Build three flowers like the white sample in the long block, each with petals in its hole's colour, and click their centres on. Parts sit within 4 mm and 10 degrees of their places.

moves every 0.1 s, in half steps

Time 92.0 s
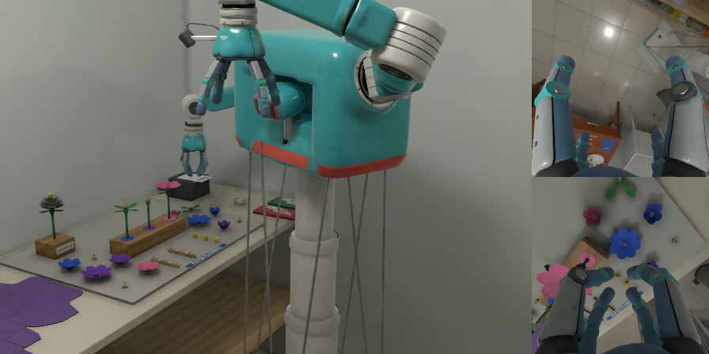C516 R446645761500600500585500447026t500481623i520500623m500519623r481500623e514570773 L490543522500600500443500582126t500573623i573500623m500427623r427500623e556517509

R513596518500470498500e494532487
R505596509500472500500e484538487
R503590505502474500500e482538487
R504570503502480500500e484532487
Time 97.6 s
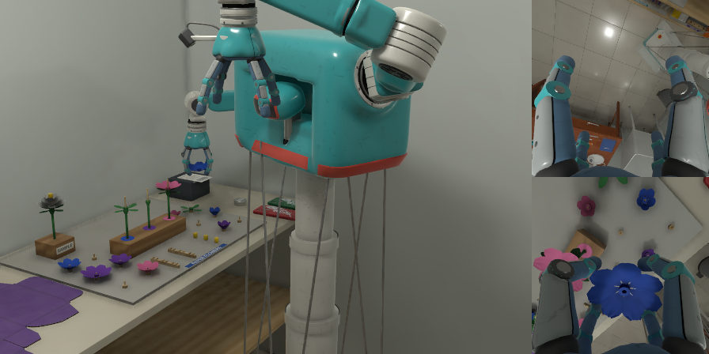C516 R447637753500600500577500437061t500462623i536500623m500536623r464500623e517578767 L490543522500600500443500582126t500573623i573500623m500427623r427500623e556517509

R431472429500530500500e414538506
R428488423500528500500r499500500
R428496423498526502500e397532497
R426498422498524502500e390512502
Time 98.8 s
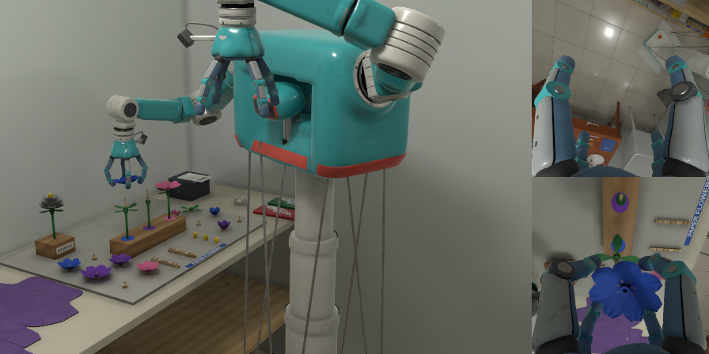C516 R401633704500600501531501405063t500461623i537500623m500537623r463500623e452588755 L490543522500600500443500582126t500573623i573500623m500427623r427500623e556517509

R476496474498508500500e466488484
R490496490500504500500e482488497
R498498498e494496499
hold
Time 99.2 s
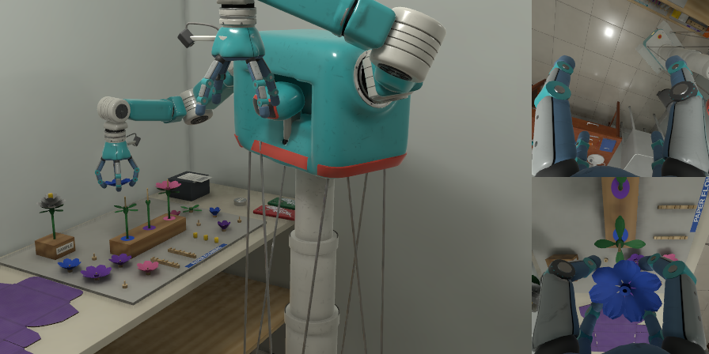C516 R397633700500600501527501404064t500461623i537500623m500538623r463500623e447586753 L490543522500600500443500582126t500573623i573500623m500427623r427500623e556517509

hold
R503504509502500502500
R507510517505500505500
R511520530509500506500
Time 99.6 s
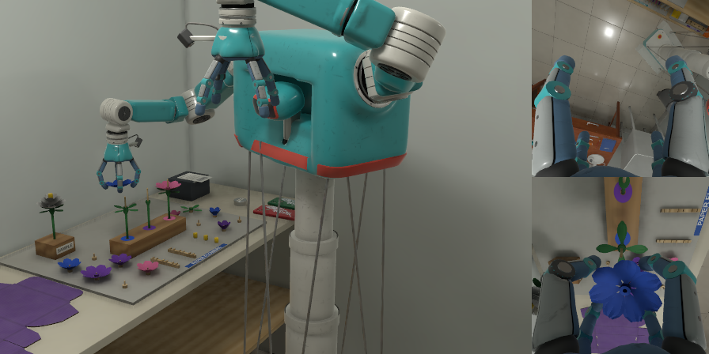C516 R398635703498600503527504404064t500461623i537500623m500538623r463500623e448586754 L490543522500600500443500582126t500573623i573500623m500427623r427500623e556517509

R512528537511500508500
R511530530509500506500
R507526517506500503500
R503522509
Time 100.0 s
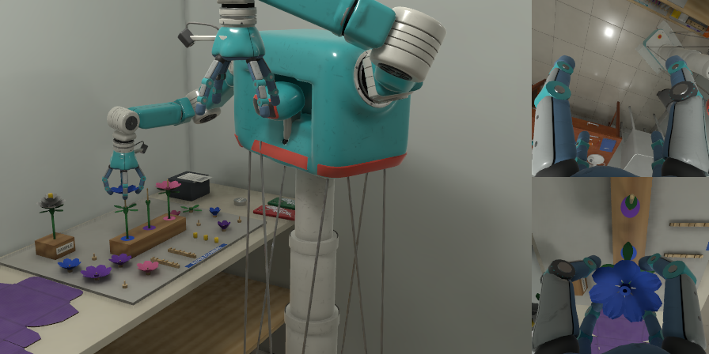C516 R400642708495599509526510404064t500461623i537500623m500538623r463500623e452586756 L490543522500600500443500582126t500573623i573500623m500427623r427500623e556517509

R501518504
R502512502
R502510500
hold
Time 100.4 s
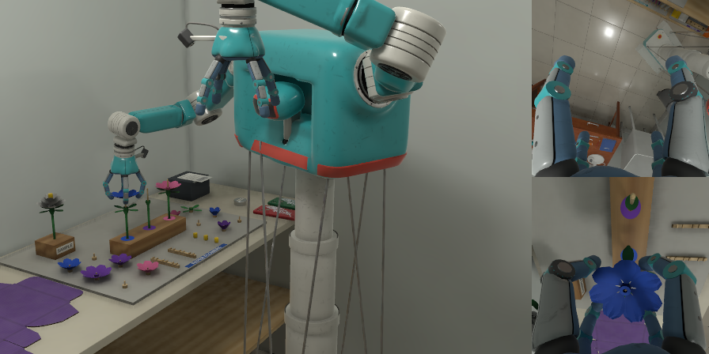C516 R400645709495599509526510404064t500461623i537500623m500538623r463500623e453587756 L490543522500600500443500582126t500573623i573500623m500427623r427500623e556517509

hold
hold
R500508500
R502518498
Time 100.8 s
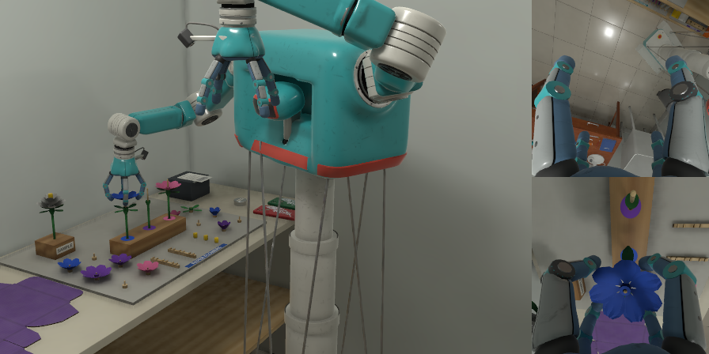C516 R400646708495599509526510404064t500461623i537500623m500538623r463500623e453588756 L490543522500600500443500582126t500573623i573500623m500427623r427500623e556517509

R502522498
R500518500
R500510500
R502502500
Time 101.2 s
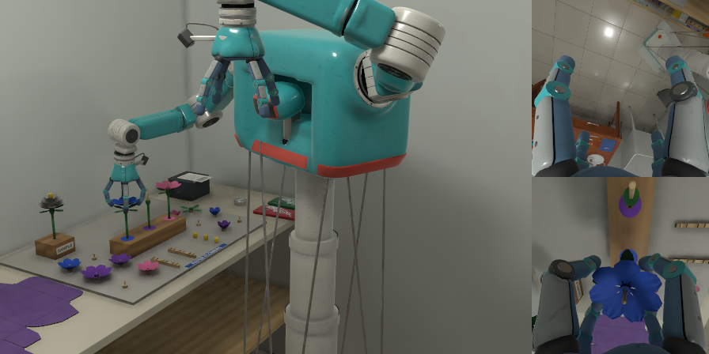C516 R400650708495599509526510404064t500461623i537500623m500538623r463500623e454589755 L490543522500600500443500582126t500573623i573500623m500427623r427500623e556517509

hold
hold
Rt500499500i502500500m500501500r498500500
Rt500493500i508500500m500508500r492500500
Rt500487500i515500500m500515500r485500500
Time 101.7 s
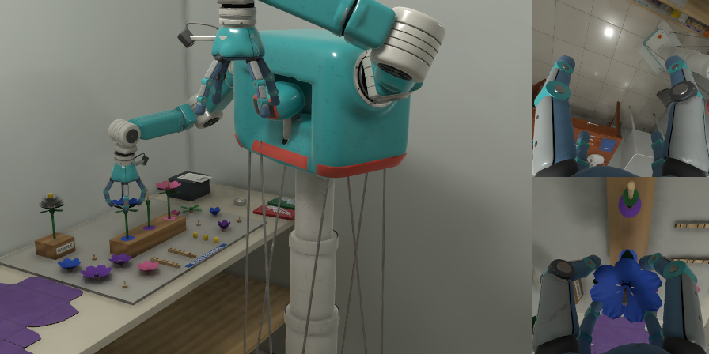C516 R400650708495599509526510404067t500459624i539500623m500539623r461500623e454589755 L490543522500600500443500582126t500573623i573500623m500427623r427500623e556517509

Rt500486500i515500500m500516500r484500500
Rm500511500
hold
hold
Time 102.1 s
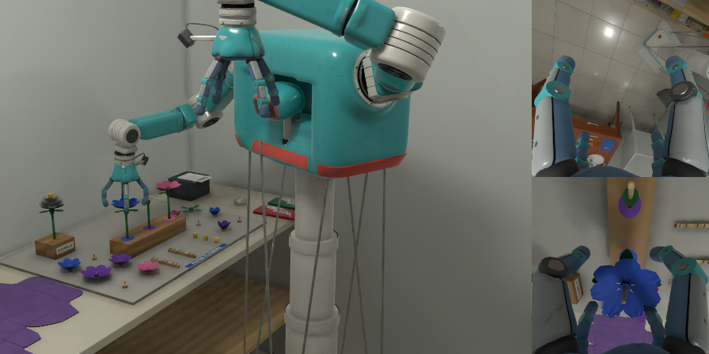C516 R400650708495599509526510404095t500446624i553500623m500554623r446500623e454589755 L490543522500600500443500582126t500573623i573500623m500427623r427500623e556517509

hold
R503494496i501500500
R504486489
R504470489
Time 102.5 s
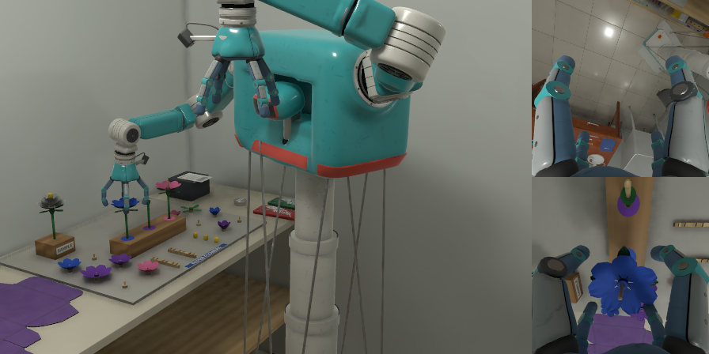C516 R400649707495599509526510404096t500445624i554500623m500555623r445500623e454589755 L490543522500600500443500582126t500573623i573500623m500427623r427500623e556517509

R501450494
R503434494
R506424491500498500500e487482506
R518438469498494500500
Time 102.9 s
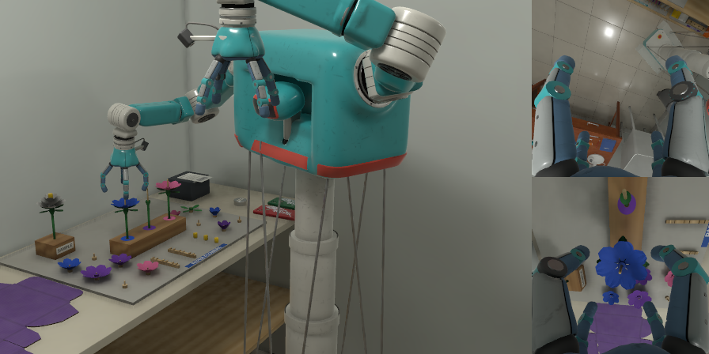C516 R401636705494599509527510404096t500445624i554500623m500555623r445500623e451585756 L490543522500600500443500582126t500573623i573500623m500427623r427500623e556517509

R536472433496486497500e474500483
R547508415497480495500e468506472
R547532413497478495500
R544554420497478495500
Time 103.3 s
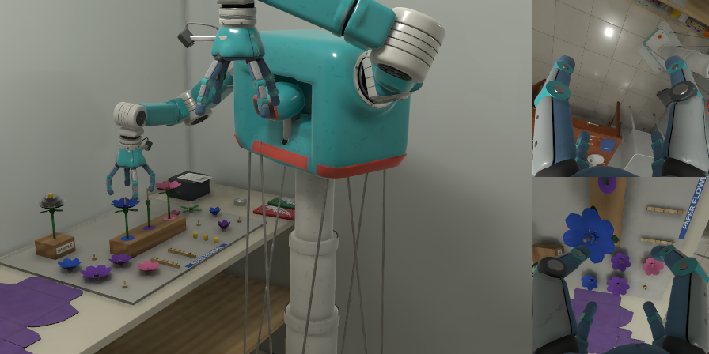C516 R410636689496600506540507408096t500445624i554500623m500555623r445500623e446588750 L490543522500600500443500582126t500573623i573500623m500427623r427500623e556517509

R538570429497476495500
R532582443494478497500
R528590452494480497500
R525592458497480495500
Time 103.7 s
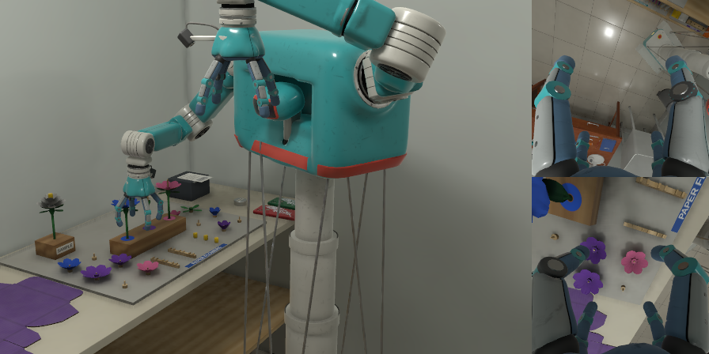C516 R417654675498600503554503416096t500445624i554500623m500555623r445500623e447597741 L490543522500600500443500582126t500573623i573500623m500427623r427500623e556517509

R523586461496480497500
R518570469496484497500
R512546480498490498500
R508524489
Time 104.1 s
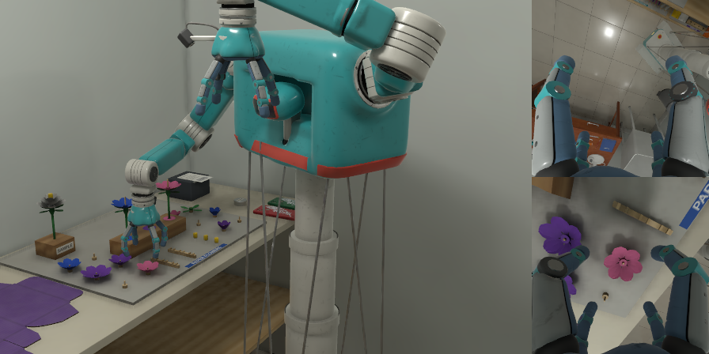C516 R421669668500600501564500423096t500445624i554500623m500555623r445500623e448602734 L490543522500600500443500582126t500573623i573500623m500427623r427500623e556517509

Re509508495
hold
hold
hold
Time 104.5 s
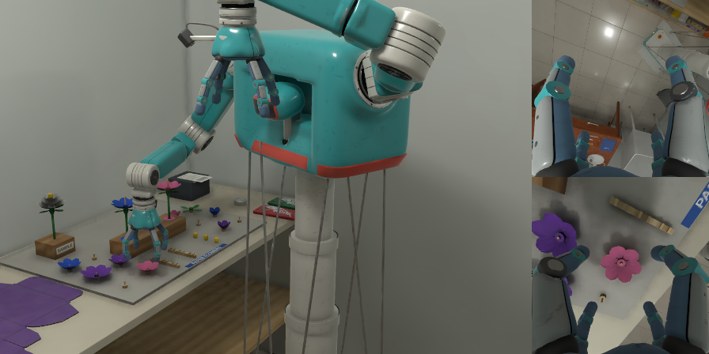C516 R421671667500600500564500423096t500445624i554500623m500555623r445500623e449603733 L490543522500600500443500582126t500573623i573500623m500427623r427500623e556517509

R502506502500498500500t500505500i495500500m500492500r508500500
R501518504m500490500r510500500
R503532505i495500500m500496500r505500500
R503540505500498500500t500502500i495500500m500496500r505500500
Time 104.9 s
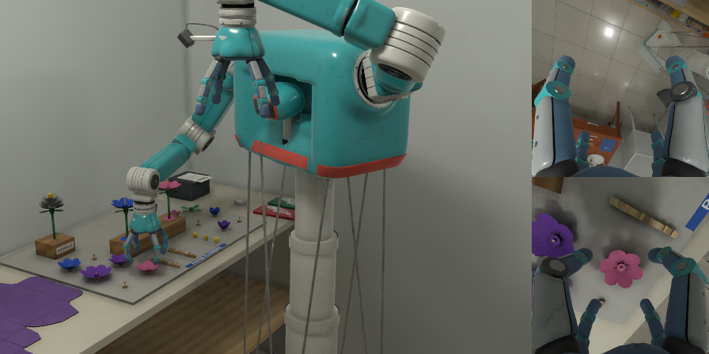C516 R422675668500600501565500424085t500450624i550500623m500547623r453500623e450604733 L490543522500600500443500582126t500573623i573500623m500427623r427500623e556517509

R501540504i495500500
R500536502t500502500m500497500
R500528500t500503500i497500500r501500500
R502518500t500504500
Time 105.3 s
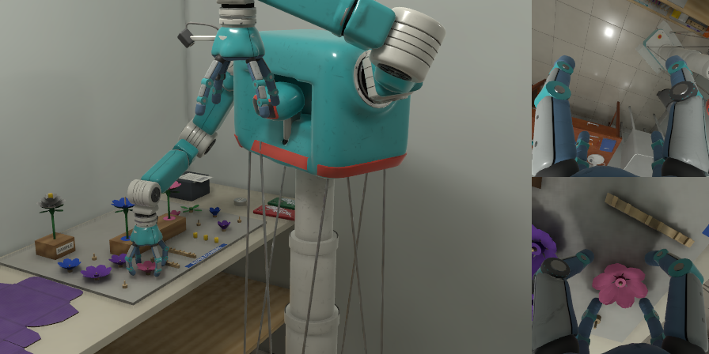C516 R422683668500600501566500425080t500452624i546500623m500545623r455500623e451606731 L490543522500600500443500582126t500573623i573500623m500427623r427500623e556517509

Rt500501500i497500500m500497500r503500500
R502500502t500503499i494500499m500494499r506500499
Rt500501500i498500500m500498500r502500500
Rt500501500i502500500m500502500r498500500
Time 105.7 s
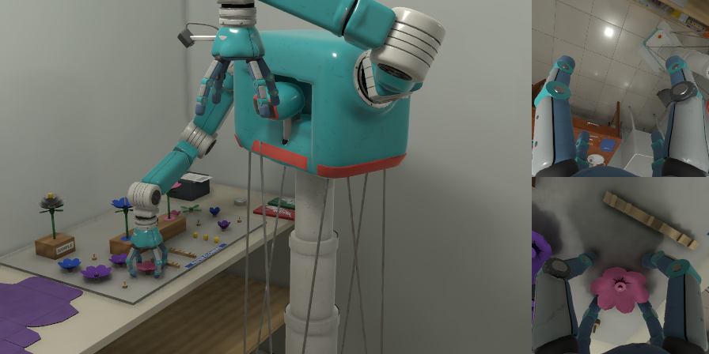C516 R422685668500600500566500425074t500455623i542500623m500542623r459500623e451606730 L490543522500600500443500582126t500573623i573500623m500427623r427500623e556517509

Rt500504500i496500500m500496500r504500500
Rt500512500i488500500m500488500r512500500
Rt500512500
Rt500512500i489500500m500490500r510500500
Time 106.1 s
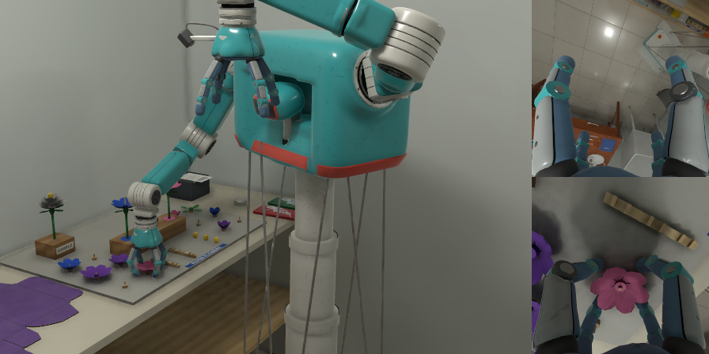C516 R422685668500600500566500425054t500466623i533500623m500533623r468500623e451606730 L490543522500600500443500582126t500573623i573500623m500427623r427500623e556517509

Rt500505500i495500500r505500500
Rt500501500i499500500m500499500r501500500
Rt500504499i495500499m500494499r506500499
Rt500503500i499500500m500499500r501500500
R500496500t500504499i495500499m500495499r505500499
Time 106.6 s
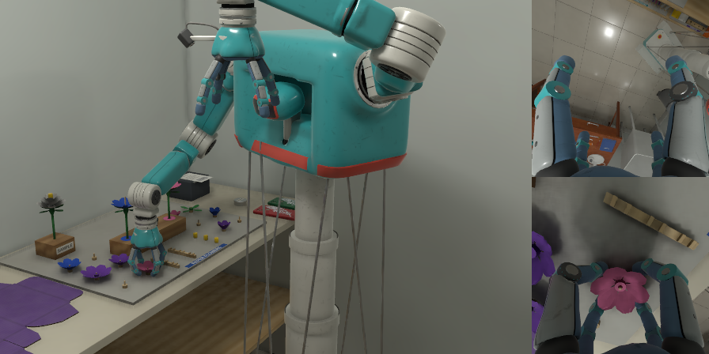C516 R422684668500600500566500425042t500472623i528500623m500527623r473500623e451606730 L490543522500600500443500582126t500573623i573500623m500427623r427500623e556517509

R500486500t500500501i501500500m500501500r499500500
R500474500
R502462502i502500501r498500501
R501452506
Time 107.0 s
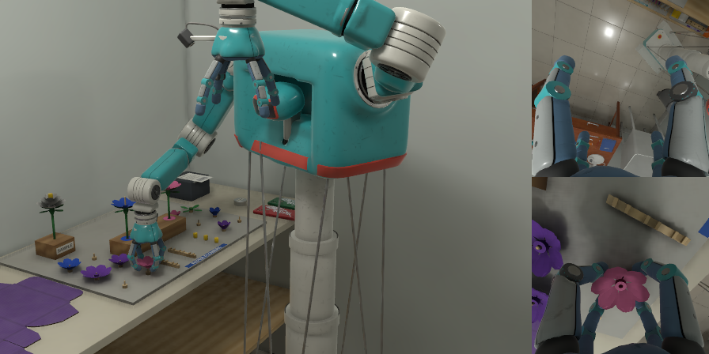C516 R422680668500600501566500425043t500472624i528500623m500528623r472500623e450605732 L490543522500600500443500582126t500573623i573500623m500427623r427500623e556517509

R502438527500504502500t500500499
R502428549500510500500
R505426566500512500500e515462567
R503428576500514500500e520456572
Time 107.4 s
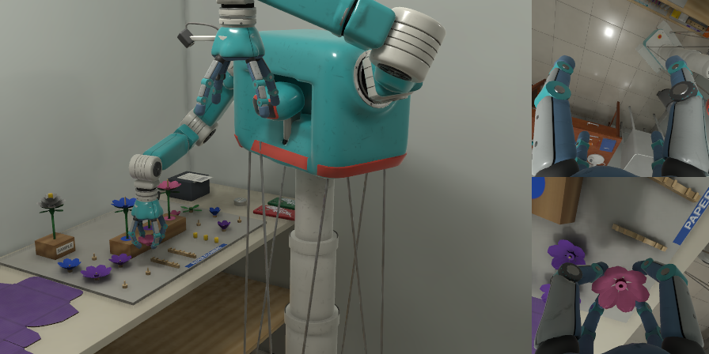C516 R422665678500600500561501421043t500472623i529500623m500528623r472500623e451598743 L490543522500600500443500582126t500573623i573500623m500427623r427500623e556517509

R503430580500514500500e520448572
R503430578500514500500
R503432580500514500500
R504436584500514500500
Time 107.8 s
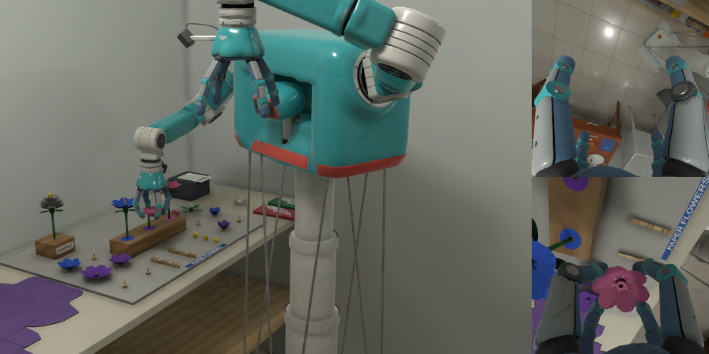C516 R422651696500600500552501414043t500472623i529500623m500528623r472500623e456585759 L490543522500600500443500582126t500573623i573500623m500427623r427500623e556517509

R504442586500514500500
R503448590500514500500
R503454592500516500500e550430551
R504460596500516500500e560438543
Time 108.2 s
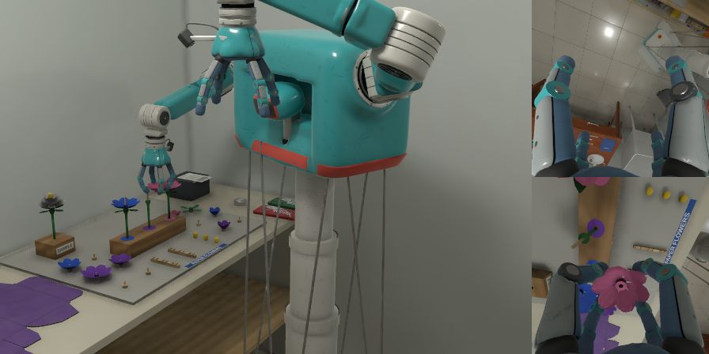C516 R423639715500600500541500409043t500472623i529500623m500528623r472500623e465568772 L490543522500600500443500582126t500573623i573500623m500427623r427500623e556517509

R503468600500514500500e561444535
R503474600500514500500e560454527
R504482596502514500500
R504488586502512500500
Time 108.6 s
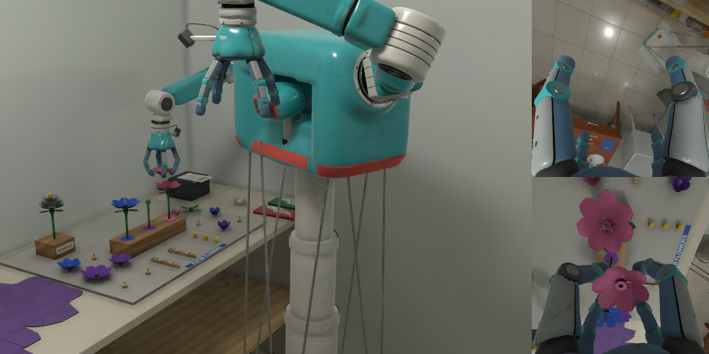C516 R424634737500600500531500405043t500472623i529500623m500528623r472500623e478558779 L490543522500600500443500582126t500573623i573500623m500427623r427500623e556517509

R501494563500508500500
R502498539500506500500e524510500
R501498516e516514499
R501498504
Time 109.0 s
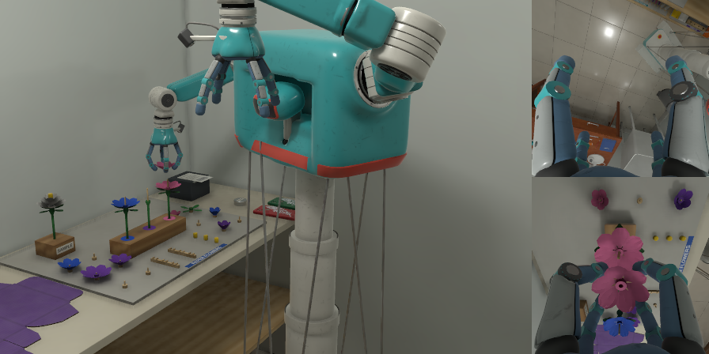C516 R424633746500600500526500403043t500472623i529500623m500528623r472500623e484558779 L490543522500600500443500582126t500573623i573500623m500427623r427500623e556517509

hold
hold
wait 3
R500498498
hold
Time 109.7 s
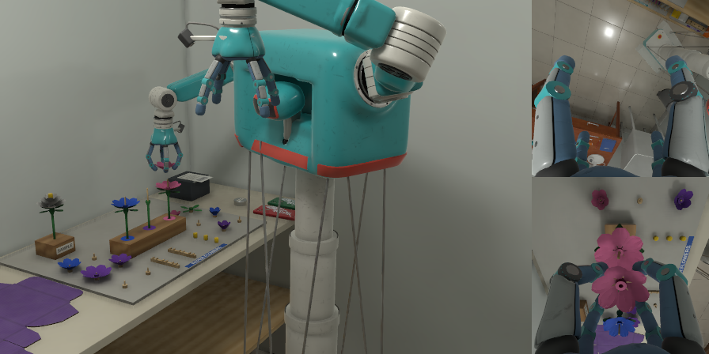C516 R424634746500600500526500404043t500472623i529500623m500528623r472500623e484558779 L490543522500600500443500582126t500573623i573500623m500427623r427500623e556517509

hold
hold
R503508509
R506520515
R507530519
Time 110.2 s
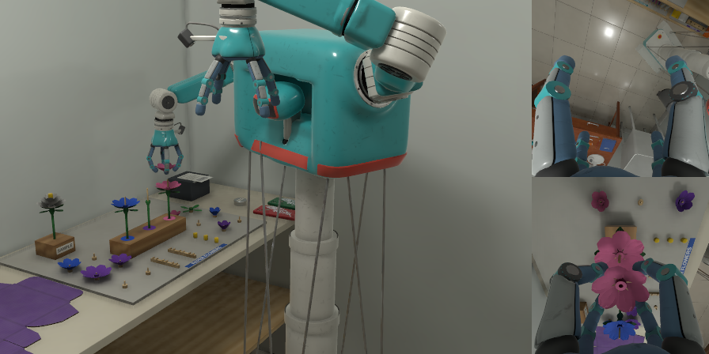C516 R424636748500600500526500404043t500472623i529500623m500528623r472500623e485559779 L490543522500600500443500582126t500573623i573500623m500427623r427500623e556517509

R507534519
R504530513
R503522505
R500516502
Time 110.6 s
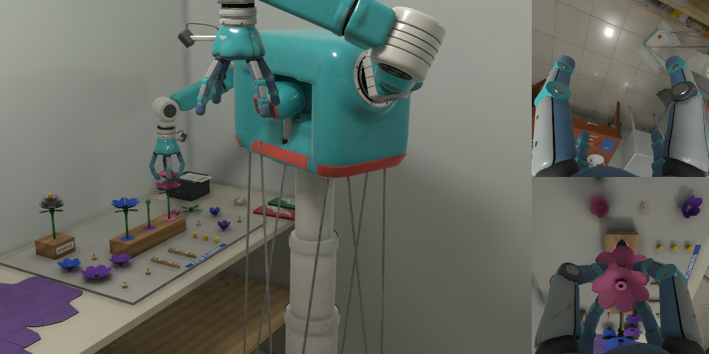C516 R425643750500600500526500404043t500472623i529500623m500528623r472500623e486561779 L490543522500600500443500582126t500573623i573500623m500427623r427500623e556517509

R500514500
hold
hold
hold
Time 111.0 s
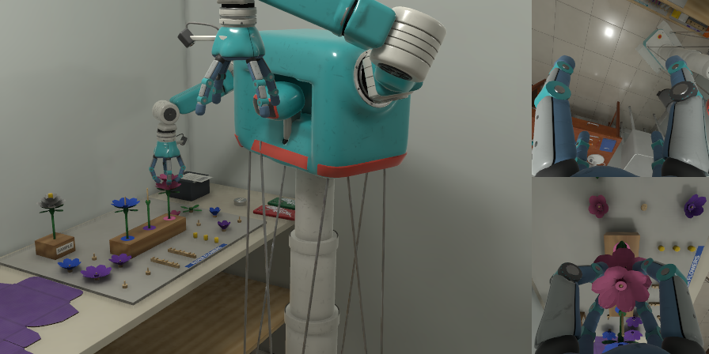C516 R425645750500600500526500404043t500472623i529500623m500528623r472500623e486563778 L490543522500600500443500582126t500573623i573500623m500427623r427500623e556517509

R502502500
R500508502
hold
R500500500
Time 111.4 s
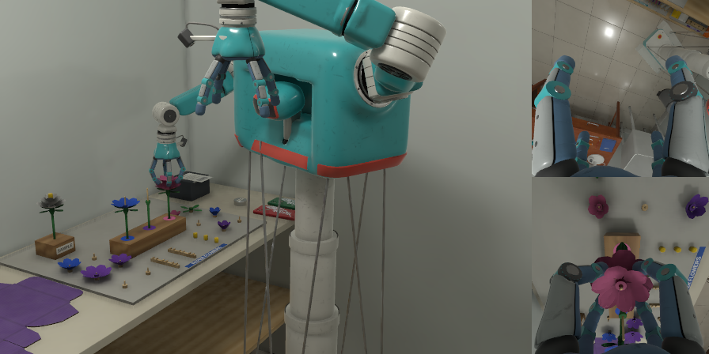C516 R425646750500600500526500404043t500472623i529500623m500528623r472500623e485563778 L490543522500600500443500582126t500573623i573500623m500427623r427500623e556517509

hold
hold
hold
hold
hold
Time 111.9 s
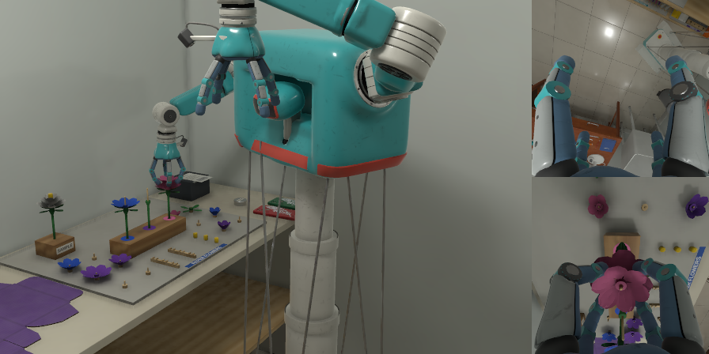C516 R425646750500600500526500404043t500472623i529500623m500528623r472500623e485563778 L490543522500600500443500582126t500573623i573500623m500427623r427500623e556517509

hold
Rt500496501i503500500m500504501r496500500
Rt500488501i512500500m500513501r488500500
Rt500486500i514500500m500514500r486500500
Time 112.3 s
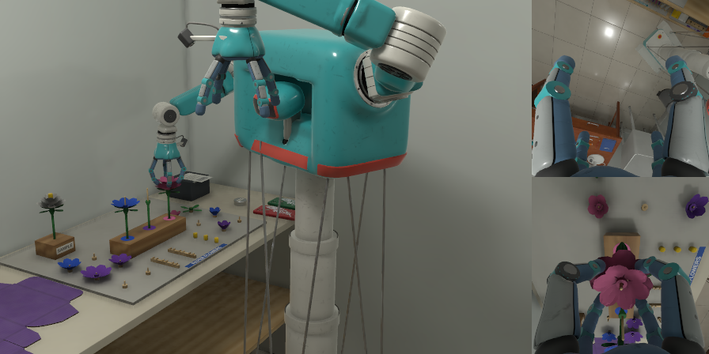C516 R425646750500600500526500404057t500464624i535500624m500534624r465500624e485563778 L490543522500600500443500582126t500573623i573500623m500427623r427500623e556517509

hold
hold
Rt500499500
R500496500
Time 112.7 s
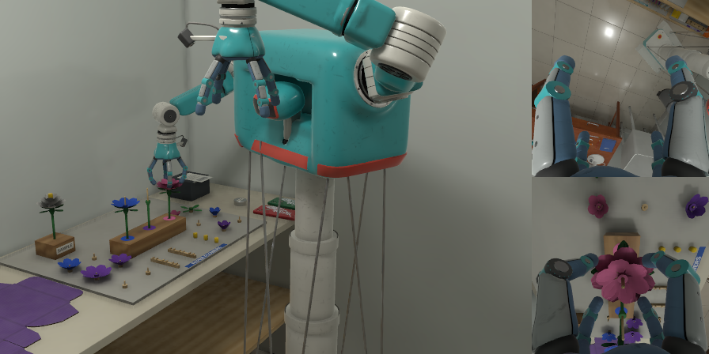C516 R425646750500600500526500404072t500457623i542500623m500542623r458500623e485563778 L490543522500600500443500582126t500573623i573500623m500427623r427500623e556517509

R500486500
R502474500
R502458500
R502444502
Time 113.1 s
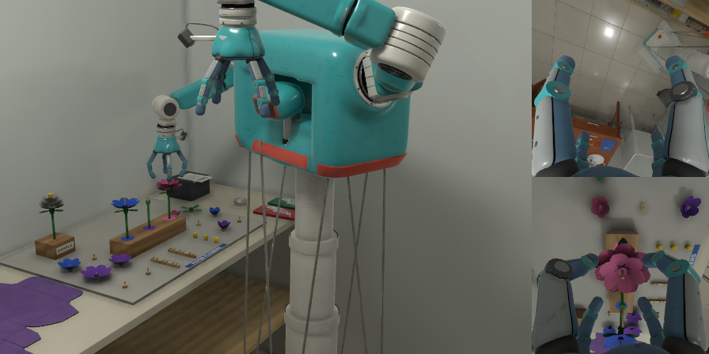C516 R425639750500600500526500404072t500457623i543500623m500542623r458500623e486560779 L490543522500600500443500582126t500573623i573500623m500427623r427500623e556517509

R506446523e530492503
R514462551e553518497
R522496573502500500500e561544488
R524528583e552552482
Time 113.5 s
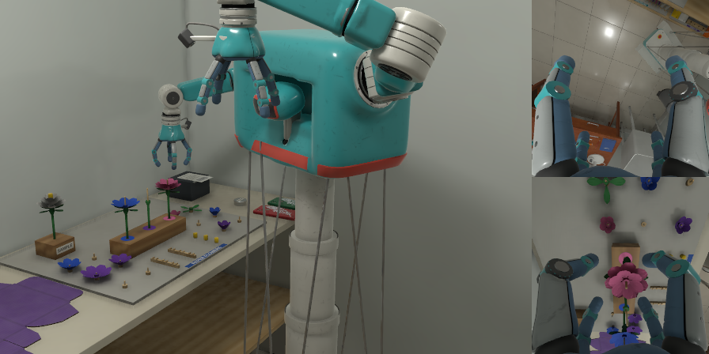C516 R428635762499600500527500404072t500457623i543500623m500542623r457500623e495563778 L490543522500600500443500582126t500573623i573500623m500427623r427500623e556517509

R521552579e533540483
R518564572e516526489
R519570568e506526489
R519570566e502530488
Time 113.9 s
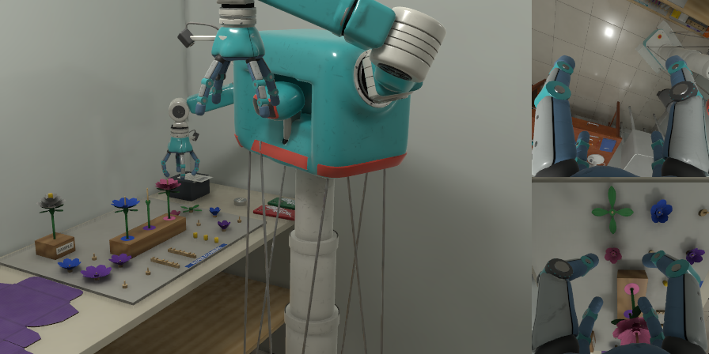C516 R432650778500600500527500404072t500457623i543500623m500542623r457500623e500570775 L490543522500600500443500582126t500573623i573500623m500427623r427500623e556517509

R519570568
R519568568
R516562562
R515556553502500498500
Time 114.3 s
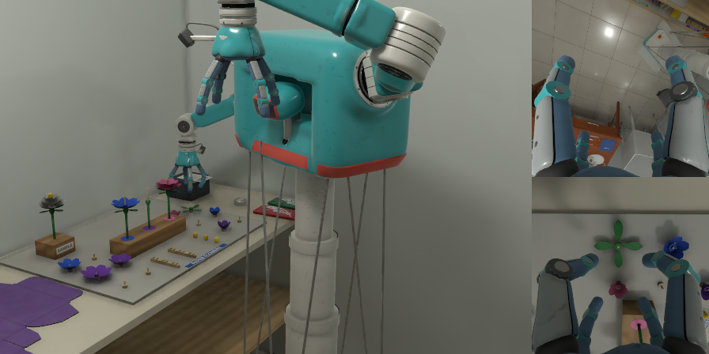C516 R436665791500600500527500404072t500457623i543500623m500542623r457500623e498577773 L490543522500600500443500582126t500573623i573500623m500427623r427500623e556517509

R512540539
R506524523
R504510511
hold
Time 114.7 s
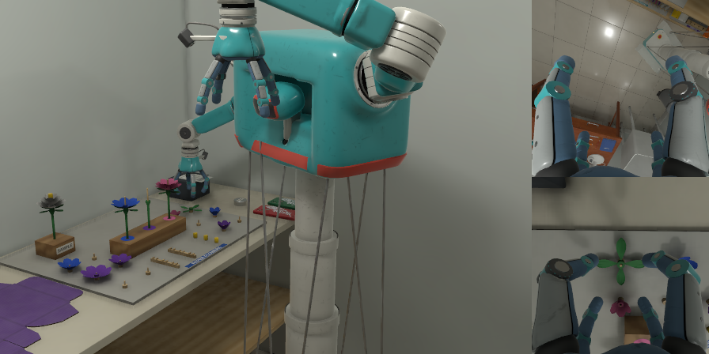C516 R437670796500600500527500404072t500457623i543500623m500542623r457500623e495580771 L490543522500600500443500582126t500573623i573500623m500427623r427500623e556517509

hold
R500498500
Rt500503500i497500500m500497500r504500500
R500508500t500512500i488500500m500488500r512500500
R500518498t500512500i488500500r512500500
